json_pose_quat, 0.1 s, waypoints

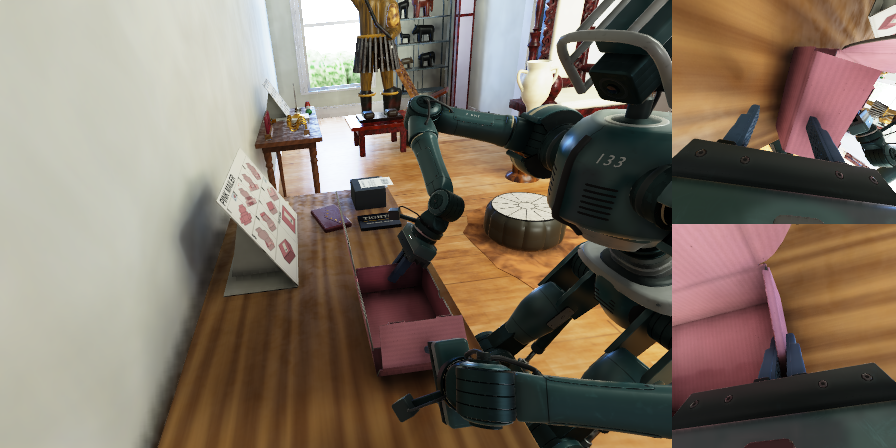R 493 -81 830, 57 -5 -82, -7 -100 1, 8. L 510 228 849, -5 -72 -69, -4 -69 72, 66. Base. Camera 702 646 1379, -10 -88 -47, -98 16 -8
{"right": {"position": [0.493, -0.081, 0.830], "rotation": [0.017, 0.953, -0.030, 0.302], "gripper": 0.008}, "left": {"position": [0.510, 0.228, 0.849], "rotation": [0.392, 0.919, -0.028, -0.014], "gripper": 0.066}, "base": [0.000, 0.000, 0.000]}

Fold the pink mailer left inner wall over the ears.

{"right": {"position": [0.492, -0.079, 0.832], "rotation": [0.008, 0.953, -0.032, 0.300], "gripper": 0.005}, "left": {"position": [0.503, 0.153, 0.859], "rotation": [0.329, 0.944, -0.030, -0.012], "gripper": 0.058}}
